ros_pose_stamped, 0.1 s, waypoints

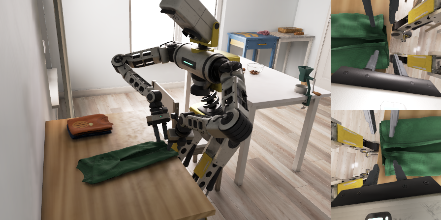R 228 -9 29, -1 46 -89, 97 22 10, 40. L 218 89 29, 1 -46 -89, -98 19 -11, 39. Base. Camera 793 1041 710, -44 -80 -41, -88 47 3
right_pose: {position: {x: 0.2279, y: -0.0088, z: 0.0294}, orientation: {x: -0.597, y: -0.767, z: -0.183, w: 0.147}}
right_gripper: {position: 0.0396}
left_pose: {position: {x: 0.2177, y: 0.0890, z: 0.0288}, orientation: {x: 0.607, y: -0.759, z: 0.185, w: 0.143}}
left_gripper: {position: 0.0393}
base: {forward: 0.0000, left: 0.0000, turn_left: 0.000}

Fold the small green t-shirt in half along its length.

right_pose: {position: {x: 0.2279, y: -0.0088, z: 0.0214}, orientation: {x: -0.598, y: -0.766, z: -0.183, w: 0.147}}
left_pose: {position: {x: 0.2177, y: 0.0890, z: 0.0208}, orientation: {x: 0.608, y: -0.759, z: 0.185, w: 0.142}}
